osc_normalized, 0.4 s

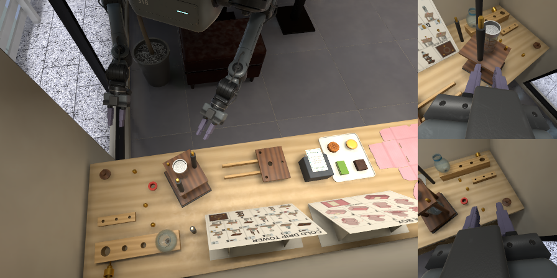R 357 -166 288, 79 18 -59, 28 -95 9, 36. L 272 194 289, 79 -18 -59, -26 -96 -5, 26. Base. Camera 667 372 1164, -40 -15 -90, -37 93 0

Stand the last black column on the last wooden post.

[0.000, 0.001, -0.231, 0.000, 0.000, 0.000, 0.24, 0.000, 0.000, -0.225, 0.000, 0.000, 0.000, 0.44, 0.000, 0.000, 0.000]
